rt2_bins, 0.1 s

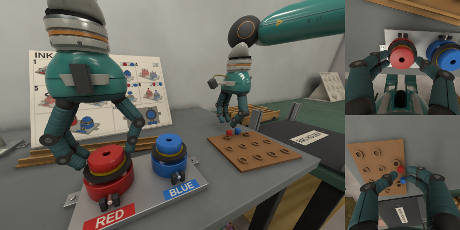R 434 -340 65, 0 -2 -100, 98 -17 0, 20, tips 0 -19 145, 12 18 147, -12 18 147. L 388 1 84, 0 0 -100, -2 -100 0, 56, tips 0 37 145, 12 -36 146, -12 -36 146. Base. Head -23 20. Camera 193 -37 207, 86 -37 -34, -40 -92 0

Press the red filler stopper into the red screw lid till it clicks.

0 128 128 128 128 128 128 215 128 128 128 128 128 128 128 128 128 128 128 128 128 128 131 141 128 128 128 128 128 128 128 128 128 128 128 128 128 128
